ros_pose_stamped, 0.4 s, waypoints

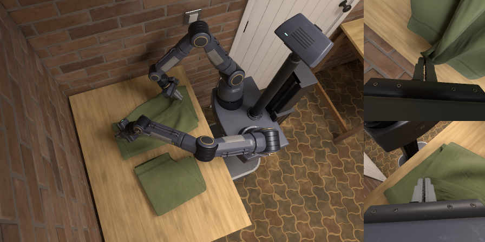R 340 -225 76, -48 42 -77, 65 76 1, 3. L 724 -133 78, 56 -29 -78, -29 81 -51, 3. Base. Camera 674 417 1448, -20 -34 -92, -93 37 6
right_pose: {position: {x: 0.3405, y: -0.2252, z: 0.0757}, orientation: {x: -0.325, y: -0.883, z: -0.121, w: 0.317}}
right_gripper: {position: 0.0034}
left_pose: {position: {x: 0.7237, y: -0.1334, z: 0.0782}, orientation: {x: -0.216, y: 0.918, z: -0.218, w: 0.251}}
left_gripper: {position: 0.0030}
base: {forward: 0.0000, left: 0.0000, turn_left: 0.000}

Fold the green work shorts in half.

right_pose: {position: {x: 0.3402, y: -0.2500, z: 0.0584}, orientation: {x: -0.263, y: -0.907, z: -0.096, w: 0.315}}
right_gripper: {position: 0.0026}
left_pose: {position: {x: 0.7237, y: -0.1520, z: 0.0590}, orientation: {x: -0.164, y: 0.924, z: -0.216, w: 0.271}}
left_gripper: {position: 0.0003}
